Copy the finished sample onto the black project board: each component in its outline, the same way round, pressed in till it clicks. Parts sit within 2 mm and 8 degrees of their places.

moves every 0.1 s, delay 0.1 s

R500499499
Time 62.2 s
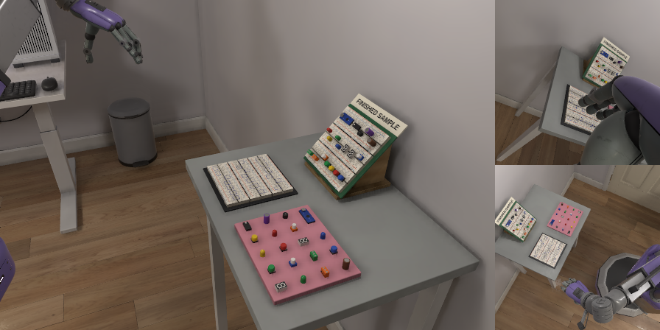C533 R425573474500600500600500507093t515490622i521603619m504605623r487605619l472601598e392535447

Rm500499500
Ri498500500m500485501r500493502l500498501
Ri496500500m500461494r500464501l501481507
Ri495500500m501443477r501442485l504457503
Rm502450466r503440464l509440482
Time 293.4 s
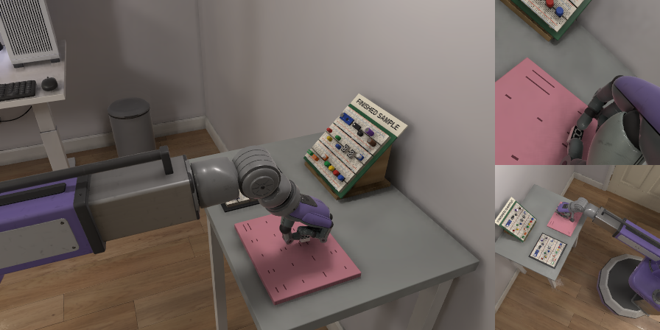C533 R530637392499600500593501536000t518533604i518561604m507533577r492530570l483531562e481589371

R500484500
R498484503
R495487507501500499500
R492491513
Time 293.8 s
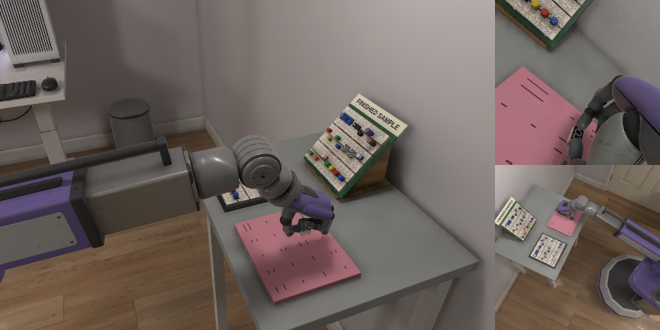C533 R530632392499600500593501536000t518533604i518561604m507534578r492530570l483531562e481584371

R489494518
R486496525501499500500
R483497531502500500500
R479498539503500499500
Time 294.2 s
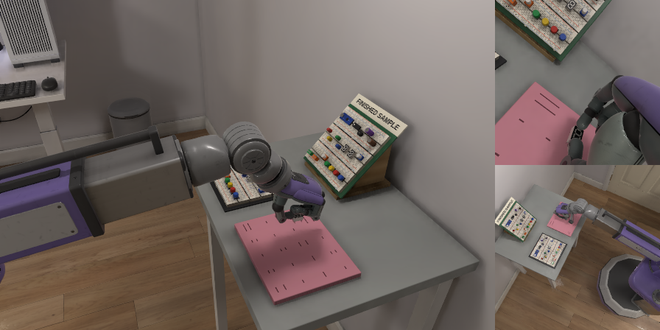C533 R526630399500600501593499536000t517533604i518561604m507534578r492530570l483531562e477583377

R477499543503500499500
R475499546503500499500
R475499546503500499500
R477499542
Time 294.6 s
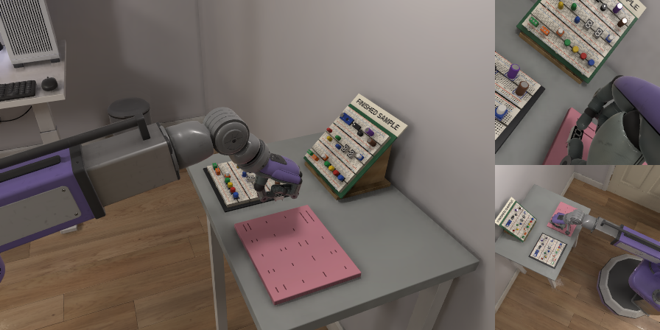C533 R517629416502600504593497536000t517533604i518561604m507534578r492530570l483531562e469583390

R480500537502499500500
R484501530502500500500
R487503524502500500500
R490505518502500500500
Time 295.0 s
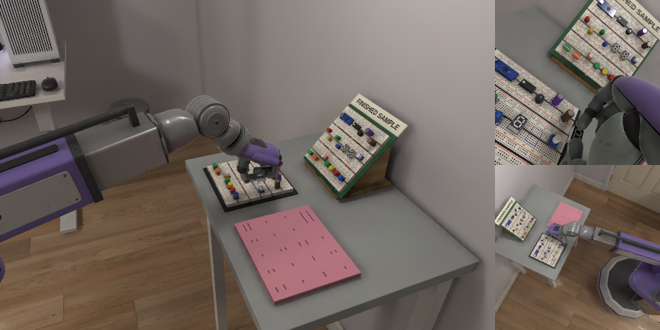C533 R509630432502600507593495536000t517533604i518561604m507534578r492530570l483531562e462584401

R493507512
R496510506
R498513502
R499512500
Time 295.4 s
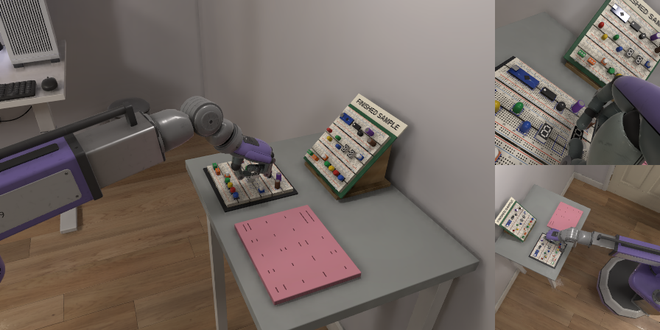C533 R506633438502600508593495536000t517533604i518561604m507534578r492530570l483531562e459587406

R499509499
R500503499501500499500
hold
hold
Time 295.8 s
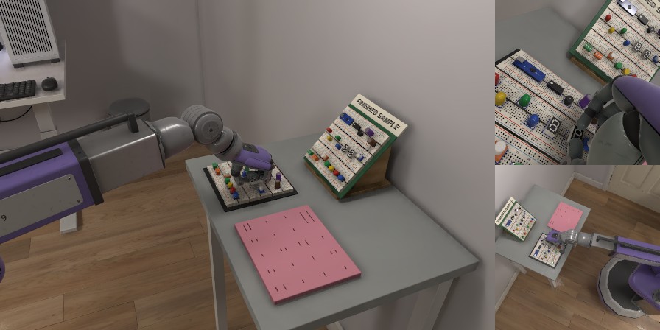C533 R505637438503600509593494536000t517533604i518561604m507534578r492530570l483531562e459590406

hold
R499501500
R499503500500501500500
R499504500
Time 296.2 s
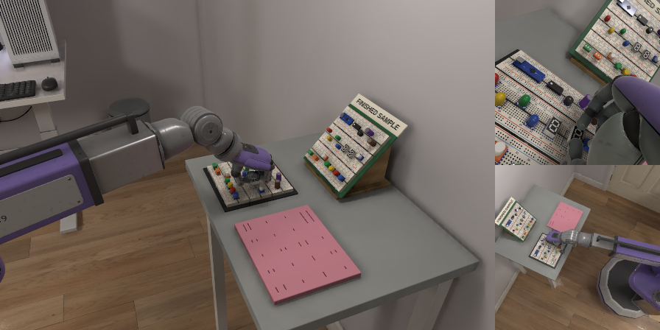C533 R505637438503600509593494536000t517533604i518561604m507534578r492530570l483531562e459591406

R500503499
R500502499
hold
hold
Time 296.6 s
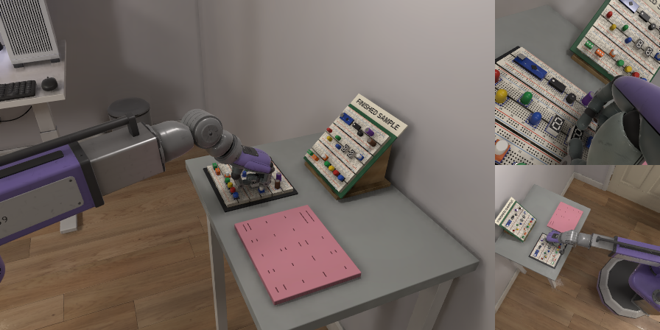C533 R506639438503600509593494535000t517533604i518561604m507534578r492530570l483531562e459592406

hold
R499500499t500502499i501494496
R499501499t500504498i502492495m500499497r500500496l501500499
R500502499m500499496l501500497
R500503499t500506497i502492495m500499496l501500497
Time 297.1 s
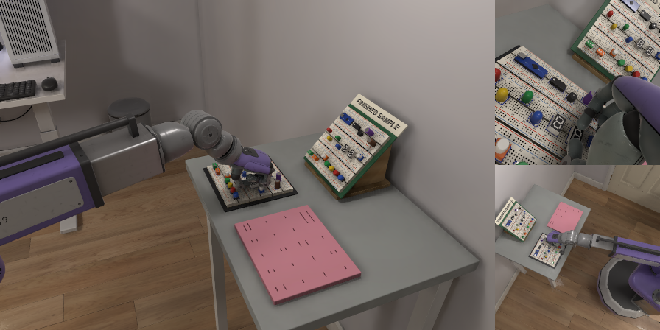C533 R505639438503600509593494535000t518533604i519560604m507533576r492530569l483531561e459592406

Rm500499496r500500496l501500497
Rt499505498i501492496m500500496r500500496
hold
hold
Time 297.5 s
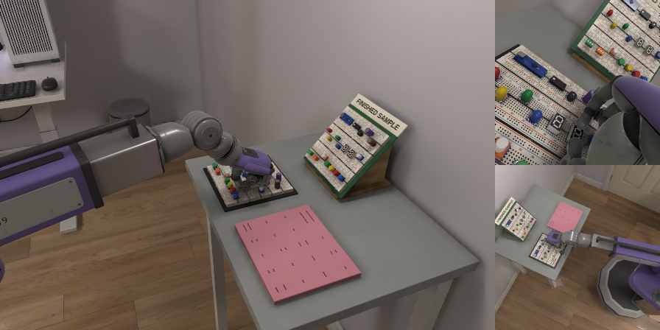C533 R506640438503600509594494535000t518534604i519561604m507533571r492530565l483531557e459593406

R500500500t500502499i501495498r500500499
R500498500t501500500i501500500m500500501r500500501l500500501
Rt500499500i500501500
R499498500
Rt500498500i499502500
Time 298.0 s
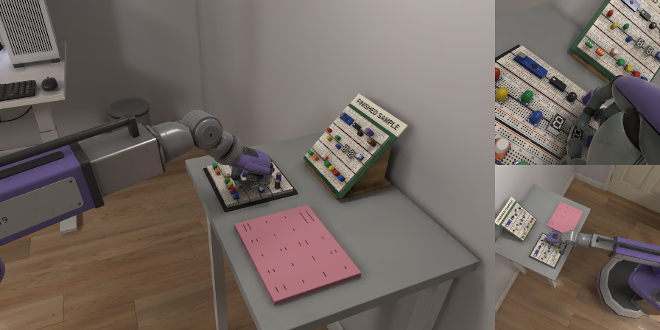C533 R506640438503600509593494535000t518533604i520561604m507533571r492530566l483531558e459592406

R500497499t500497500i499503501m500500504r500500503l500500502
R500492499t500494501i499506501m500501509r499501505l500499505
R500486499m500502511r499502505l500500505
R499478499t499497499i499504500m500503509r499502505l500501508
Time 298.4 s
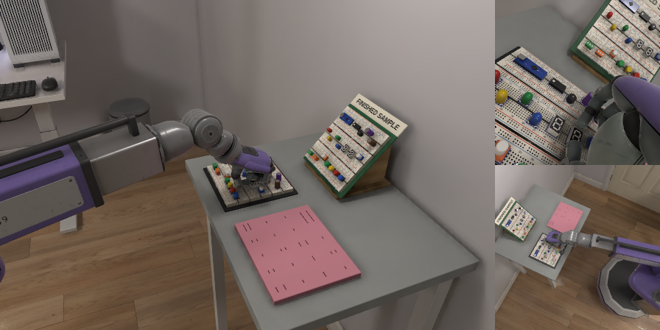C533 R506638438503600509593494535004t518529604i518565605m507533576r492530569l482531560e459591406

R499472498t499499499m500502506r500501503
R498465494499500500500r500500503l500501506
R497462488497500501500m499501502r500500502
R494467476497499501500r500500502
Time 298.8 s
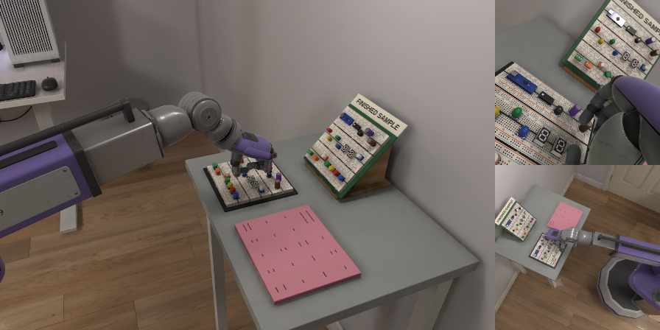C533 R505628438503600508593494535011t517526604i517569605m507535585r491532575l482531567e459583405

R492475465497499502500m500501501l500501502
R490481460497500502500r500500501
R491484462496500501500
R492487468497500501500
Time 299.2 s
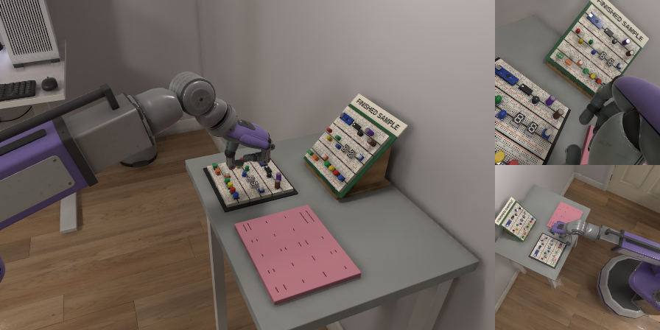C533 R503617425501600504593497536011t517526604i517569605m506536586r491532577l482532570e457573397

R493489474497500501500
R495492479
R496494485
R498496491
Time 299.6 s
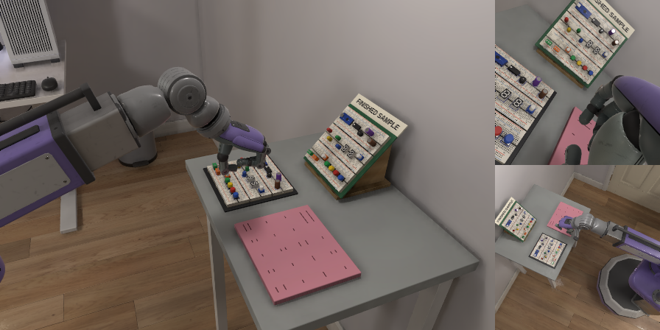C533 R500613414500600501593499536011t517526604i517569605m507536586r491532578l481532570e454569389

hold
hold
hold
hold
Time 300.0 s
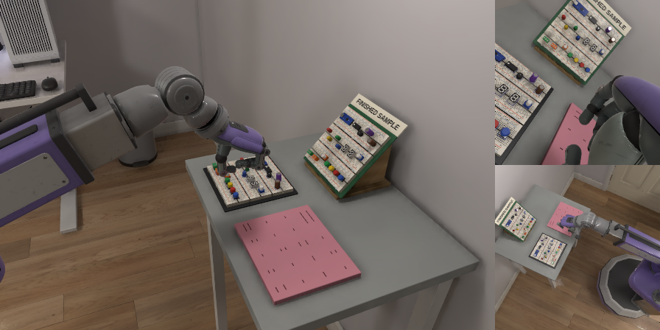C533 R500612412500600500593500536011t517526604i517569605m507536586r491532578l481532570e454568387

hold
hold
hold
hold
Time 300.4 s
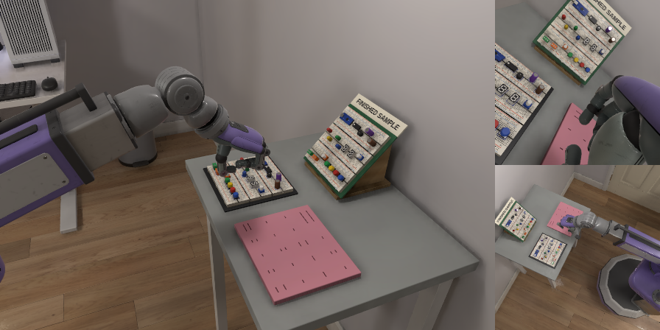C533 R500612412500600500593500536011t517526604i517569605m507536586r491532578l481532570e454568387

hold
hold
hold
hold
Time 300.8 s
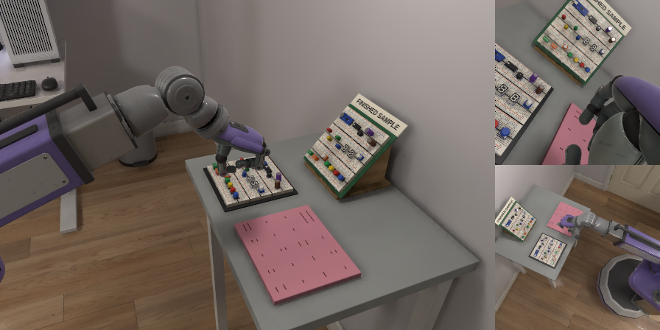C533 R500612412500600500593500536011t517526604i517569605m507536586r491532578l481532570e454568387

done
